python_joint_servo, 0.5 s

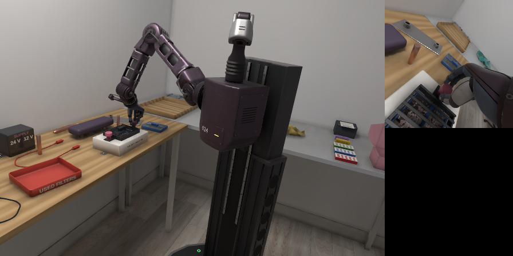R joints -12 131 -49 120 -86 55 -18, 165 -518 89, 0 0 -100, -84 -55 0, 22, tips 14 22 104, 20 56 105, 4 57 105, -9 36 47, -18 35 43. Torso joints 614. Base. Camera 713 639 543, -58 -74 -34, -80 59 11
arm.servo_j([-0.210, 2.287, -0.864, 2.086, -1.500, 0.969, -0.316])
arm.gripper.move(0.022)
arm.move_thumb(0.014, 0.022, 0.104)
arm.move_index(0.020, 0.056, 0.105)
arm.move_middle(0.004, 0.057, 0.105)
arm.move_ring(-0.009, 0.036, 0.047)
arm.move_little(-0.018, 0.035, 0.043)
torso.move(0.614)
base.move(0.000, 0.000, 0.000)

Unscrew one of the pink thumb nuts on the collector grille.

arm.servo_j([0.098, 2.336, -1.289, 2.365, -2.669, 0.722, -0.453])
arm.gripper.move(0.006)
arm.move_thumb(0.013, 0.051, 0.092)
arm.move_index(0.018, 0.045, 0.102)
arm.move_middle(0.004, 0.044, 0.100)
arm.move_ring(-0.009, 0.036, 0.046)
arm.move_little(-0.018, 0.034, 0.044)
